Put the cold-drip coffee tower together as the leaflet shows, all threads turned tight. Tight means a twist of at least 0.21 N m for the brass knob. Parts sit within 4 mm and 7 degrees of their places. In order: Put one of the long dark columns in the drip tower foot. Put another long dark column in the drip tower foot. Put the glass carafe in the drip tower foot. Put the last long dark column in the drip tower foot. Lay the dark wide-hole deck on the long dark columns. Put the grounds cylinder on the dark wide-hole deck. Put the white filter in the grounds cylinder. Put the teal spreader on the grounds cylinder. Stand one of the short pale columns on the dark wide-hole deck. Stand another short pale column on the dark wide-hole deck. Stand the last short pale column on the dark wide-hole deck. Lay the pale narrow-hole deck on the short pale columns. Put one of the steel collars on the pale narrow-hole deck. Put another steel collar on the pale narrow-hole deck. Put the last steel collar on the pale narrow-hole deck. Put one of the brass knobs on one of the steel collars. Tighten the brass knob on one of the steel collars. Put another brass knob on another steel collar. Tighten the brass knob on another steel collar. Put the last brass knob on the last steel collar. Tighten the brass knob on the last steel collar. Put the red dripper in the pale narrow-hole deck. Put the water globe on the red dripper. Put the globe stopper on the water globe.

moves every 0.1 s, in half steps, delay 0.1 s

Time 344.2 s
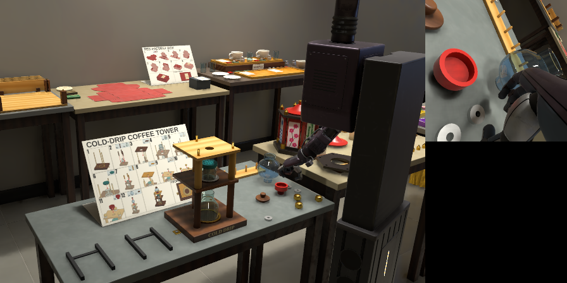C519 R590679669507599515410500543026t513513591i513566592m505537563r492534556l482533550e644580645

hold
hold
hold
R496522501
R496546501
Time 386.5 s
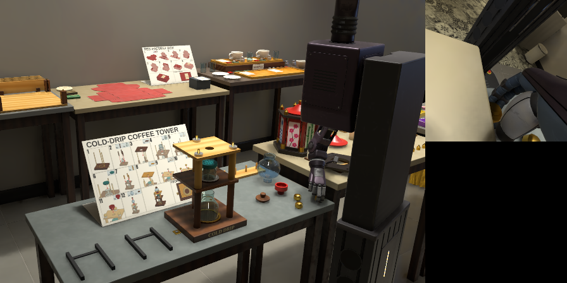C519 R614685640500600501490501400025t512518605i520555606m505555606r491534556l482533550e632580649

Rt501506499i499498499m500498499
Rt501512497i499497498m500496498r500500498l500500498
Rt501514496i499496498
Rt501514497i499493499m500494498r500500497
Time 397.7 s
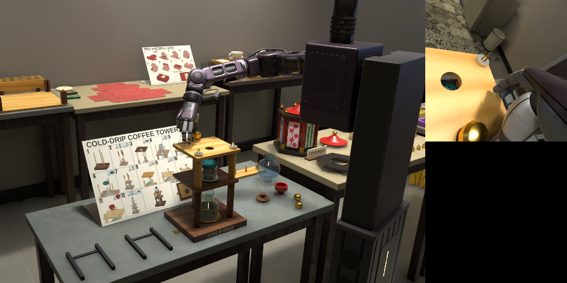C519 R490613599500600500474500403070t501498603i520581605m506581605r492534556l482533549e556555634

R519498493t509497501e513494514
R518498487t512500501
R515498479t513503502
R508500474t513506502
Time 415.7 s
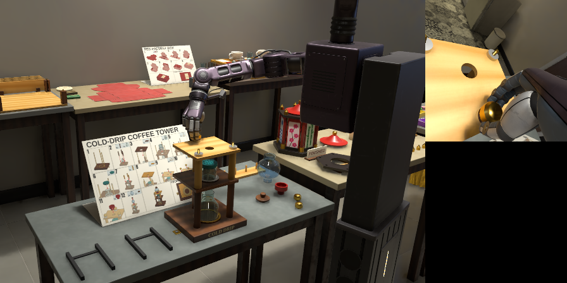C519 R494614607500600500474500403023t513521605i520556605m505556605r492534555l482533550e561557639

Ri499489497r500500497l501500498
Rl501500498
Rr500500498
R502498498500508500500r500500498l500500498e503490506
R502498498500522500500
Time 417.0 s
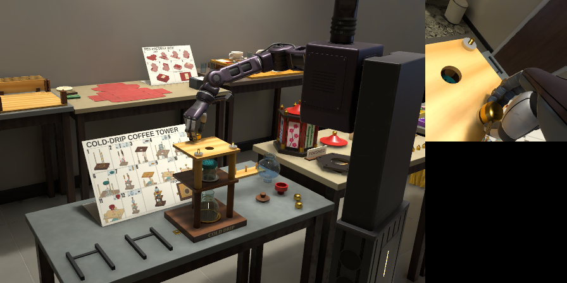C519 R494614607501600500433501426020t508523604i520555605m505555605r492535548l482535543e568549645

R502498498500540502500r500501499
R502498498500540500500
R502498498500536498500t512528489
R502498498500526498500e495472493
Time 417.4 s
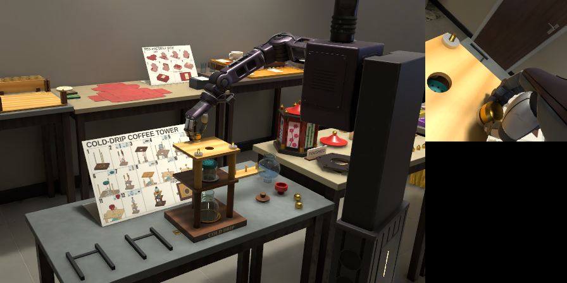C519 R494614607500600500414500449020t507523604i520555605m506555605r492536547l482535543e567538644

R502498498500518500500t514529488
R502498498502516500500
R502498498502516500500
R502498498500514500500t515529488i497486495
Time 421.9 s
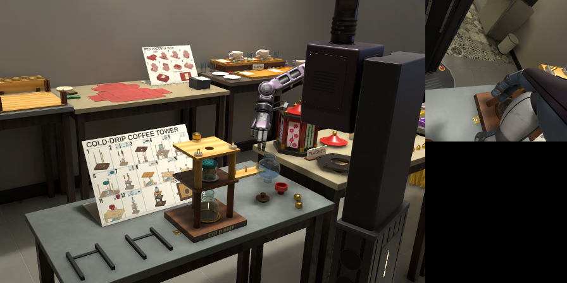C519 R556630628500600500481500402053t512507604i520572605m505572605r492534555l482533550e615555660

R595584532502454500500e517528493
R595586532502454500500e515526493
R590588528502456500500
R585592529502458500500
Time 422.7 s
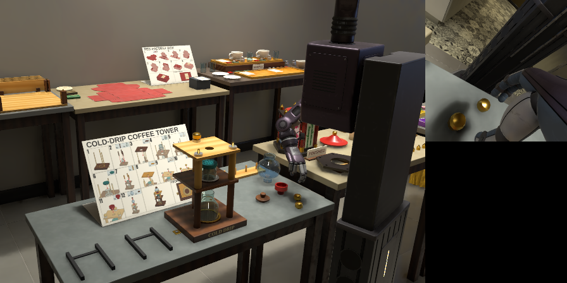C519 R593668641500600500539500408053t512507604i520572605m505572605r492534555l482533550e619572655

R504538499
hold
R500504498500500500500
hold
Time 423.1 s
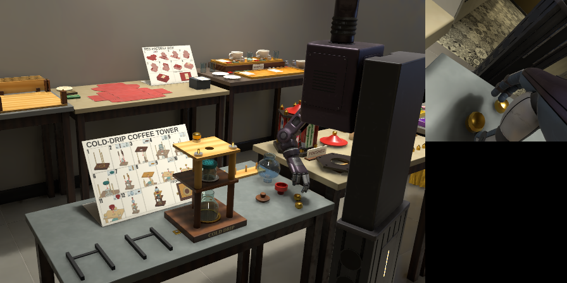C519 R594674641500600500542500409053t512507604i520572605m505572605r492534555l482533550e617576653

hold
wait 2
R498498500
hold
R498498500
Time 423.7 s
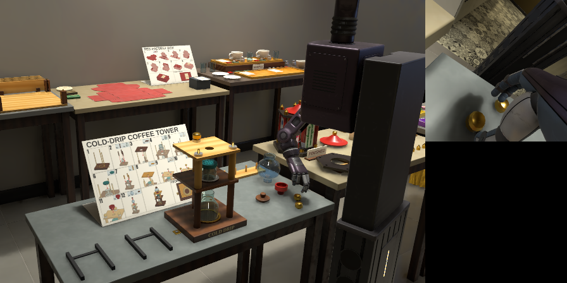C519 R594674642500600500542500409053t512507604i520572605m505572605r492534555l482533550e617576653

hold
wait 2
R498524498t500506500i500495500m500495500e482514493
R497548496
R497556496i500495500m500495500
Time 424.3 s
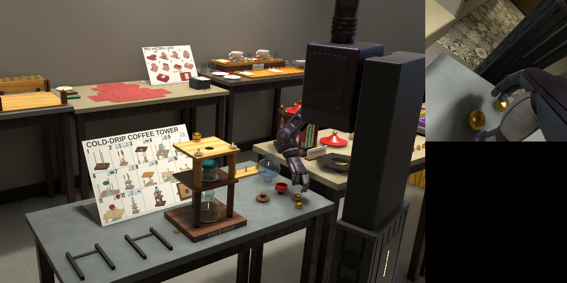C519 R594677642500600500542500409048t512509604i520570605m505570605r492534555l482533550e614579652

R499546496t500504500i500495500m500495500
R500526498t500504500i500495500m500495500
R500510498t500504500i500495500m500496500
Rt500504500i500495500m500496500
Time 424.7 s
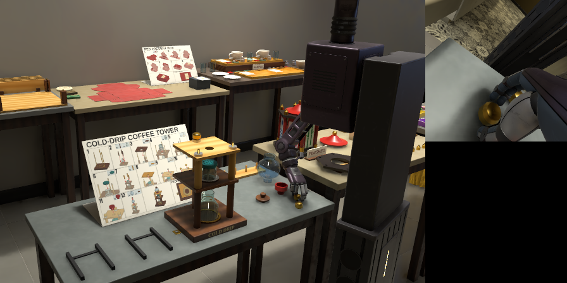C519 R594685642500600500542500409038t512514604i520564605m505564605r492534555l482533550e611585649

Rt500504500i500495500m500496500
Rt500504500i500495500m500496500
Rt500504500i500495500m500496500
Rt500504500i500494500m500496500
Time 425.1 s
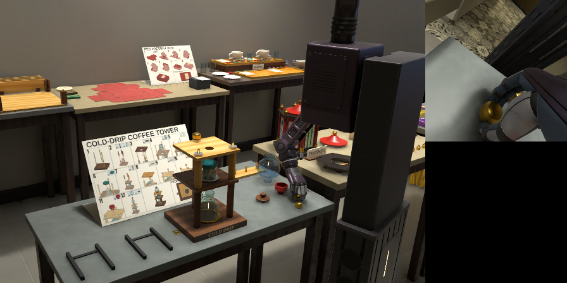C519 R594685642500600500542500409028t513518604i520558605m505559605r492534555l482533550e611585649

Rt500499500i500499500m500496500
Rm500496500
Rm500498500
Rt501508499i499495499
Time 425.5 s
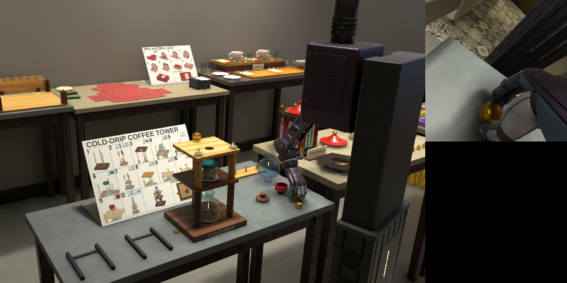C519 R594685642500600500542500409026t512518605i520556606m505555605r492534555l482533550e611585649

Rt501511498i499493499m500499499r500500498l500500498
Rt501509498i499495499
Rt500509498i499494498m500498499r500500497
Rl501500498
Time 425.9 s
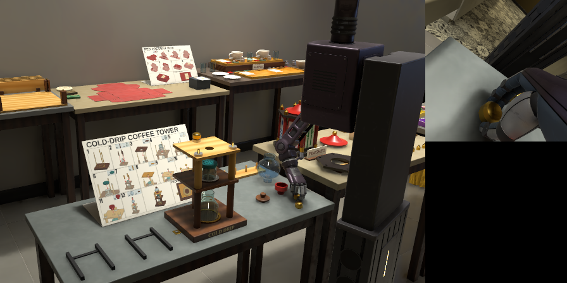C519 R594685642500600500542500409023t513520604i520556606m505555605r492534554l482533548e611585649

Rr500500498
Rt501508499r500500498l501501498
hold
Rr500500498l500501498
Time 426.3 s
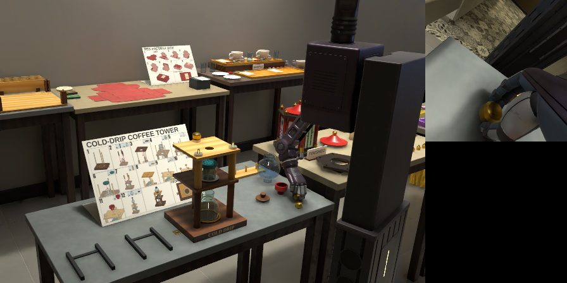C519 R594686642500600500542500409023t512520604i520555605m505555605r492534551l483533546e611585649

hold
R500494498
R498470498r500501499l500501499
R495440495
R479408485500502500500e524430534
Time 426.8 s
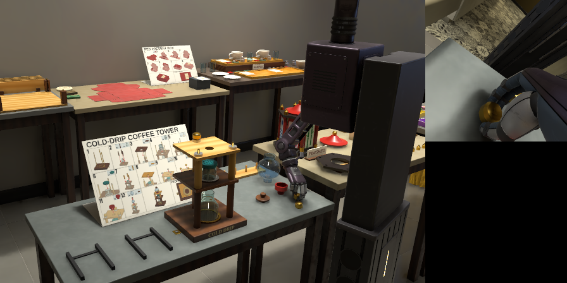C519 R593682642500600500542500409023t512520605i520555605m505555605r492535549l482535544e614580652

R462388472r499501499e520424533
R446382459500504500500t502510498m500497499e511428528
R437386453500504500500t502511498i499493499e500442520
R430390448500506498500r500501499e486450515
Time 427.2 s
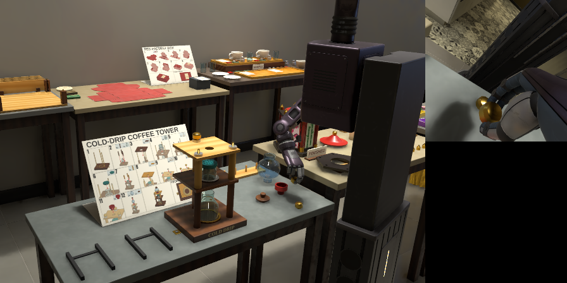C519 R585660636500600501540501408023t512520605i520555605m505555605r491536548l482535544e617566657

R425394446498506498500t501511497l500500499e475458511
R423400443498506498500i499492498e463462509
R420404441500506500500e454464506
R418406440500506500500e448464503
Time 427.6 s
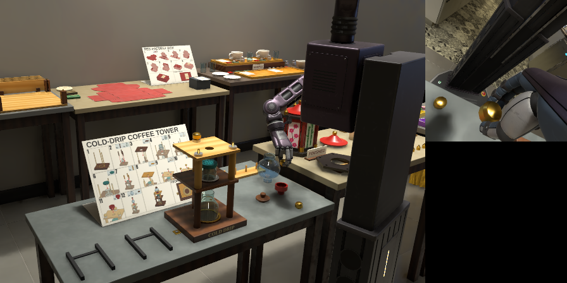C519 R570639625500600501536500407022t513520604i520556606m505555605r491536547l482535543e610557659

R416408440498506500500e439464499
R414410438498506500500
R413412434500506500500
R411416433500506500500
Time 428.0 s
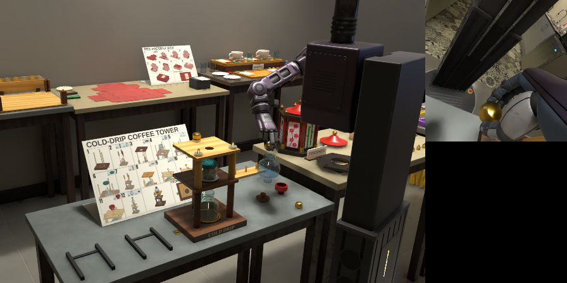C519 R555623615500600500533500406022t513520604i520556606m505555605r491536547l482535543e600552659

R409420433498506500500e414464475
R411426435498508500500e415464471
R416436438500508500500e423468465
R427454444500506502500e433480465
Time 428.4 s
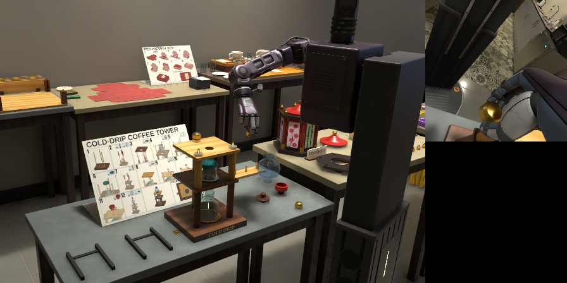C519 R535605600501600500528500404022t513520604i520556606m505555605r491536547l482535543e578543652

R441476456500504502500e443492468
R464504472e464506482
R485522486e484516491
R499522494e495516497
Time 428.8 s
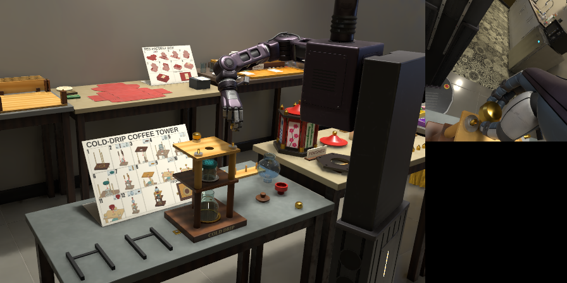C519 R525602593501600501526500403022t512520604i520556606m505555605r491536547l482535543e570543647

R500508498e500504500
hold
hold
hold
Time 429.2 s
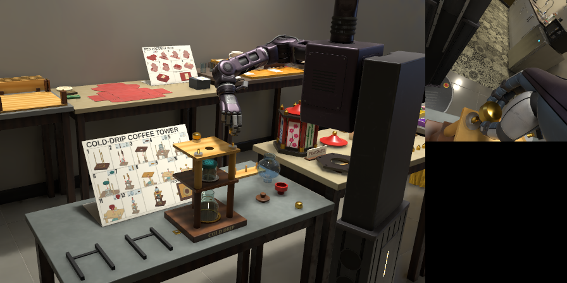C519 R524604593500600500525500403022t512520604i520556606m505555605r491536547l482535543e570544647

hold
hold
R502498498
hold
R501500496
R501500496
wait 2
R500500498
R499506496
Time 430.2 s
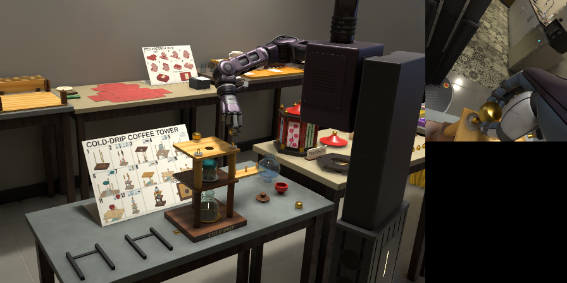C519 R525604592500600500525500403022t512520604i520556606m505555605r491536547l482535543e570544647

R499510496
R501512496
R501510496
R501510496t500510498i499491497
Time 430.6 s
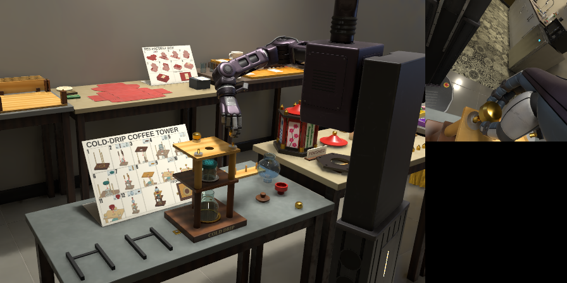C519 R525606592500600500525500403022t512520604i520556606m505555605r491536547l482535543e570546647

R499510496
R499510496
R500510498
R502508498
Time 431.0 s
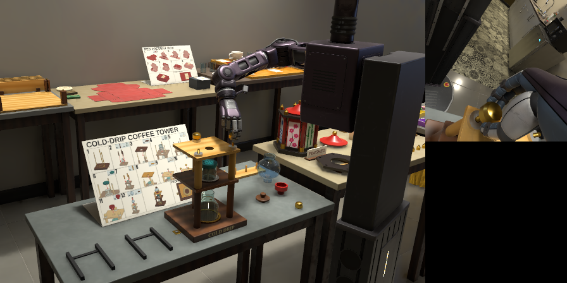C519 R524608592500600500525500403022t511520604i520555606m505555605r491536547l482535543e570547647

R502508498
R501508496
R499510496
R499510496t503511498i499493498
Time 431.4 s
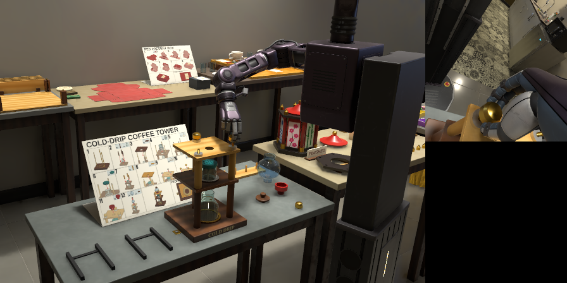C519 R525610592500600500525500403022t511520604i520555606m505555605r491536547l482535543e569548647

R500510498
R500510498
R502508498
hold
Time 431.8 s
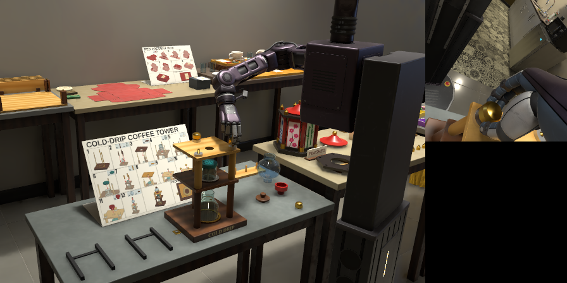C519 R524612592500600500525500403022t512520604i520555606m505555605r491536547l482535543e569550646

R500498498
R500498498
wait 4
R502500498500510500500
R502500498500532500500
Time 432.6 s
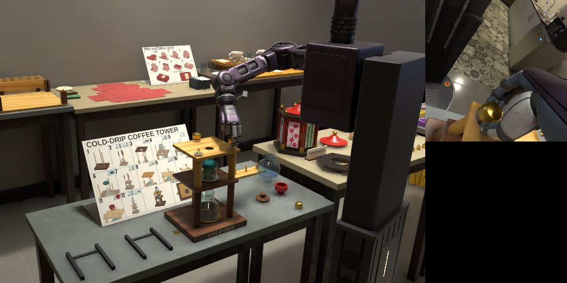C519 R524612592500600500525500403022t512520605i520555606m505555605r491536547l482535543e569550646

R502502498500552500500
R502502498500560500500
R502500498500562500500
R500500498500562500500
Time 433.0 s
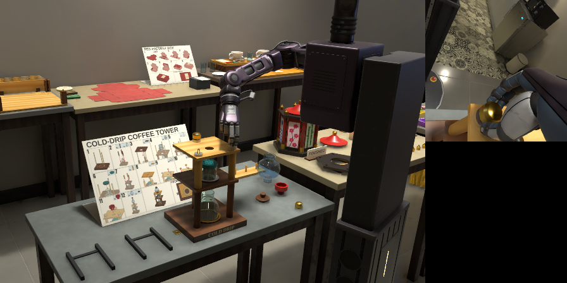C519 R524612592500600500496500400022t511520604i521555606m505555605r491536547l482535543e575549650

R500500498500562500500
R502502498500562500500
R501500496500554500500
R501500496500530500500
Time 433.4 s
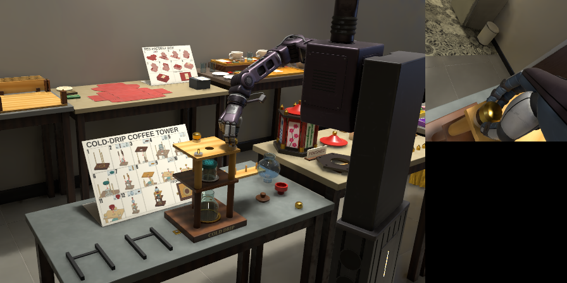C519 R524612592500600500454501411022t511520604i521555606m505555605r491536547l482535543e580543653

Rt505511498i498492498
R501500496500502500500
hold
hold
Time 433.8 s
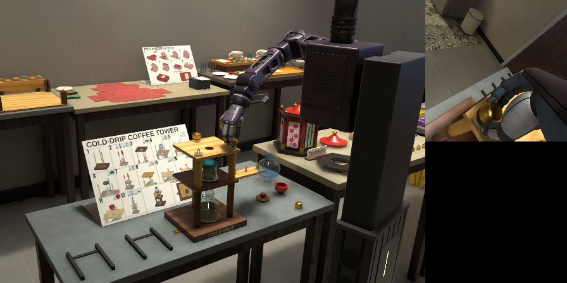C519 R524612592500600500442500418022t512520605i520555606m505555605r491536547l482535543e580540653

Rt504509498i499493498
R501502496500496498500t501504499i500497499m500499499
R501502496500486498500t500499500i500501500m500501500
R501502496502474500500t500497500i500503500m500503500
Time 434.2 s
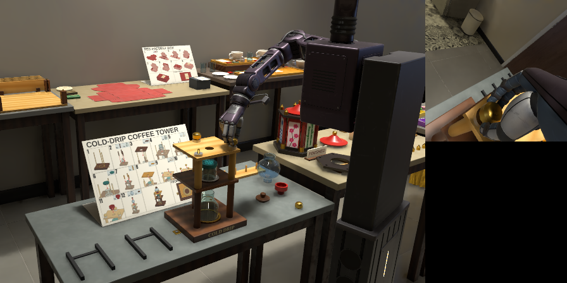C519 R524612592500600500444500417023t512519604i520555606m505555604r491536547l482535543e580540653

R501500494500468500500t500495500i500505500m500505500
R501500494500464500500t501487499i500515499m500515500r500498502l500499503
R503500491500464500500t501480500i500524500m500523501r500499503
R503500491500464500500t501484500i500519500r500499505l500499505
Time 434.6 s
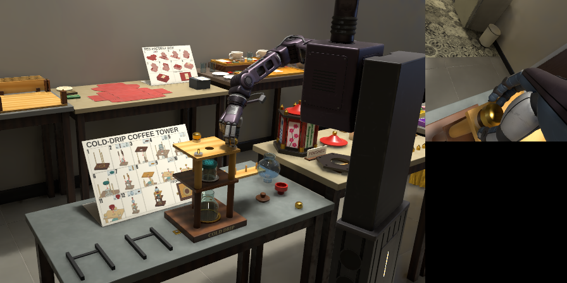C519 R525613592501600500464500407043t512510604i520566605m505566605r491535549l482534544e579544652

R501498492500466500500r500499503e484516491
R500500490500466500500r500500502e482512489
R500500490500464500500r500500502l500500501e479512487
R503502491500464500500l500500501e479514487
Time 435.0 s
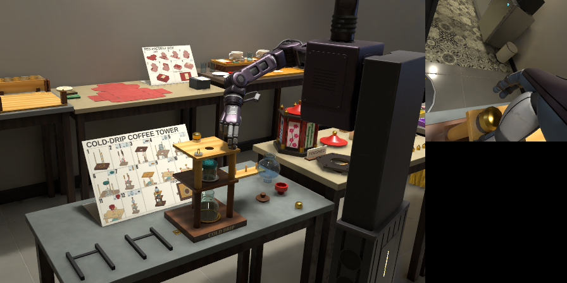C519 R525613590501600500491500400071t513497604i520581606m505581606r492535553l481534548e575549650

R503500491500464500500r500500502e479510487
R503498491500466500500l501500501e477506486
R503498491500466500500
R503500491500468500500r500499501
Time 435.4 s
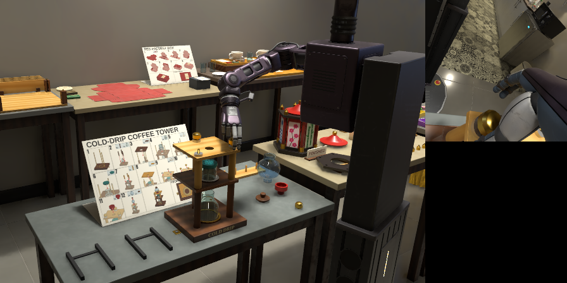C519 R526613589500600500516500401071t513497604i520581606m505581606r492535555l482533549e571550647

R508500488500478500500l500499501
R512500486
R515500483
R515500481
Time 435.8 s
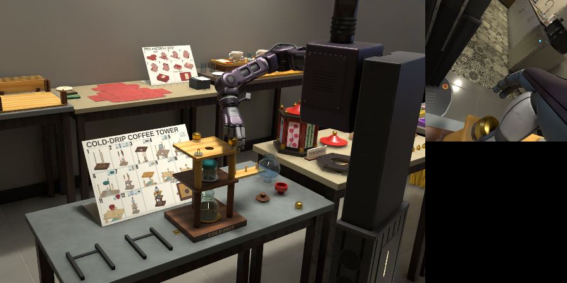C519 R528613587500600500525499403072t513496604i520581606m505581606r492534556l482533550e570551646

R515500479
R512498476t500504501
R510498474t500507502
R505498471t498509502
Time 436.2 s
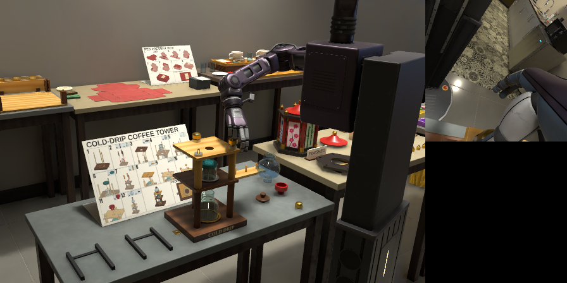C519 R530613585500600500525500403077t516491603i520581606m505581606r492534556l482533550e570551647

R497498472t495511502
R489500475t493512502
R481500483t490509501e484496489
R476500488
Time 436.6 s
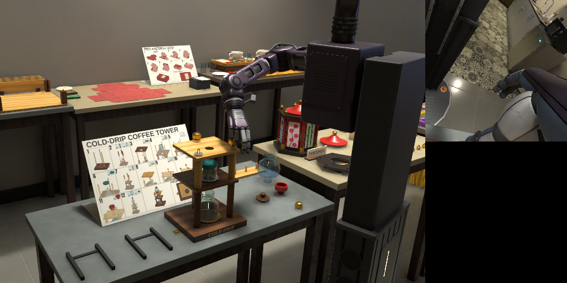C519 R530613580501600500525500403069t521499605i520581606m505581606r492534556l482533550e568551645

R475502496500498500500t487502499
R477502506t489497498
R484500513t493494498
R491500518t497491499
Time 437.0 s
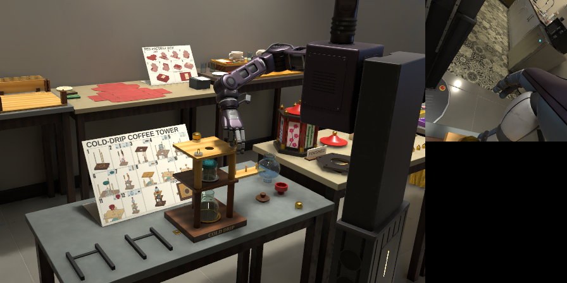C519 R525613580501600500526500403061t506507604i520581606m505581606r492534556l482533550e565551643

R497500519t500490499
R504500520t503490499
R511500516t506490499
R519500513t508491500
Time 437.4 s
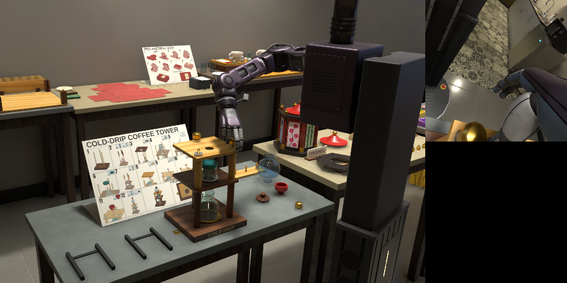C519 R525613583500600500526500403067t502501603i520581606m505581606r492534556l482533550e566551644

R523500506t511494501
R526500497t514498502
R522500488t516502502
R519500480t515508503
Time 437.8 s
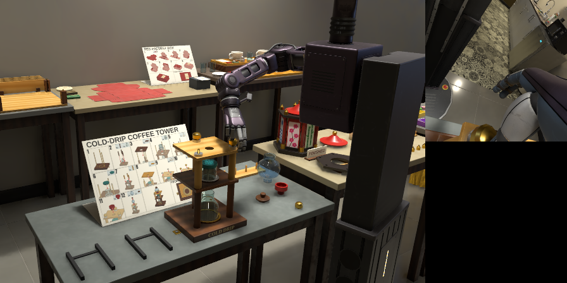C519 R528613585500600500526500403081t508486601i520581606m505581606r492534556l482533550e569551646

R510500476t509512503
R501500473t503512502
R492500477t499509501e486492490
R485500484t498506501e486494490
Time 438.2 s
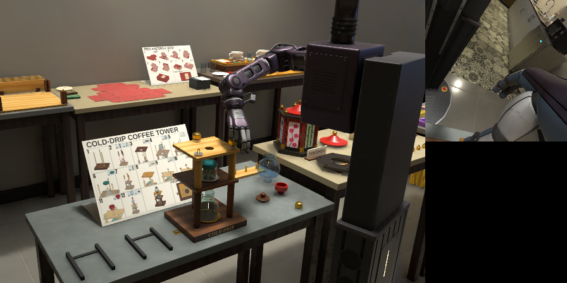C519 R530613580501600500525500403069t523499604i520581606m505581606r492534556l482533550e567551645

R482500491t496503501
R479500496t493500501
R478500502t492498500
R479502510t490494499
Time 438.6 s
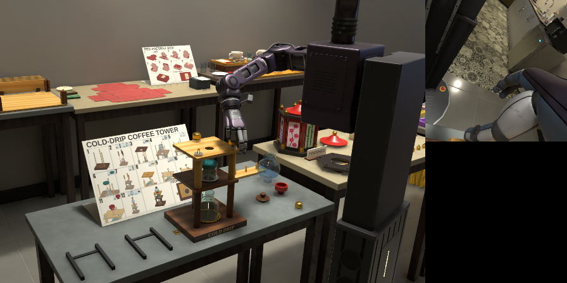C519 R527612579501600500525500403061t525507605i520581606m505581606r492534556l482533550e565551643

R485502517t488490499
R488504524t486486499
R495504527t484481497
R503504528t487476496
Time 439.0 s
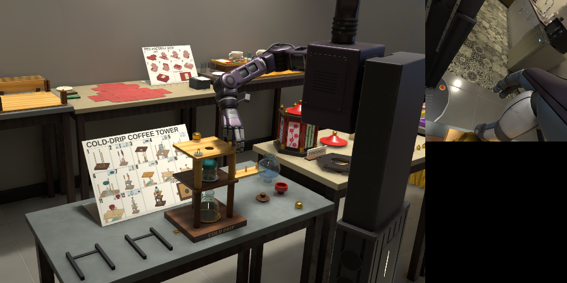C519 R526612581500600500525500403053t513515606i520581606m505581606r492534556l482533550e565551643

R512504524t495473495
R521502516t502478496
R525500502t507487498
R521500490t509496500
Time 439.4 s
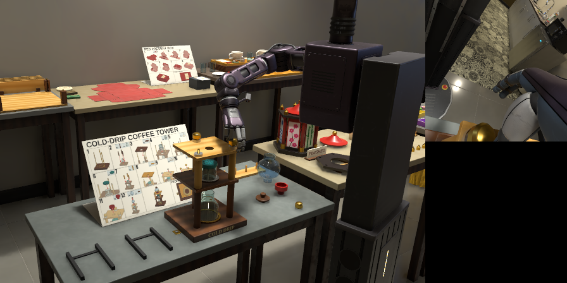C519 R528613585501600500526499403081t502487600i520581606m505581606r492534556l482533550e568551645

R513500481t509501502
R508500478t509506503
R502500477t507511504
R498500476t504516504e486492490
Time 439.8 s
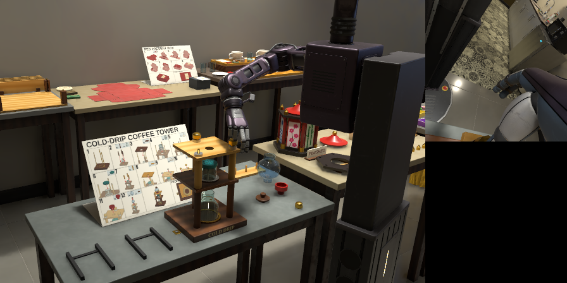C519 R530613583500600500525500403081t514481600i520581606m505581606r492534556l482533550e569551646

R489500475t498517503e484494489
R480500479t494514502e483502487
R474502490t491509501
R474502503
